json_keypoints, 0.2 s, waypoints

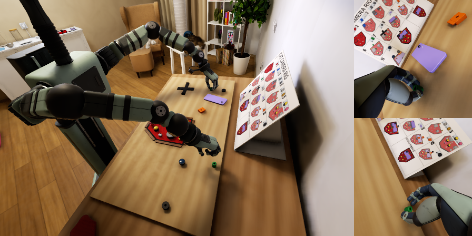R 673 -94 67, -1 1 -100, 93 36 -1, 24, tips 12 21 105, 19 58 106, 6 58 105, -8 33 55. L 595 409 31, -1 0 -100, -94 34 1, 8, tips 13 -29 104, 19 -50 104, 5 -51 105, -9 -34 53. Base. Camera 743 -467 590, -32 68 -66, 94 32 -11
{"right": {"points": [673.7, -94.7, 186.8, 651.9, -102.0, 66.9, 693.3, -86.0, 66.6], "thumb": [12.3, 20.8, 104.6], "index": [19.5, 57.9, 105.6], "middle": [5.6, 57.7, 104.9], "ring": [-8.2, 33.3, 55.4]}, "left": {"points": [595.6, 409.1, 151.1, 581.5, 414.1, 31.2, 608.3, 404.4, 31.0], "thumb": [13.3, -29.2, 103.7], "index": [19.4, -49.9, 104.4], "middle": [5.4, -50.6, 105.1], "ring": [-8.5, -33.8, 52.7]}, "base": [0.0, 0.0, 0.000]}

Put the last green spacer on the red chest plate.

{"right": {"points": [700.6, -105.0, 185.4, 678.7, -111.9, 65.5, 720.9, -96.5, 65.3], "thumb": [12.4, 20.5, 104.6], "index": [19.4, 57.4, 105.1], "middle": [5.6, 57.6, 104.9], "ring": [-8.2, 33.2, 55.4]}, "left": {"points": [595.3, 409.3, 151.1, 585.2, 412.7, 31.2, 604.0, 406.0, 31.1], "thumb": [13.3, -40.7, 100.3], "index": [18.4, -45.0, 103.6], "middle": [5.2, -43.9, 102.3], "ring": [-8.5, -33.8, 50.7]}}
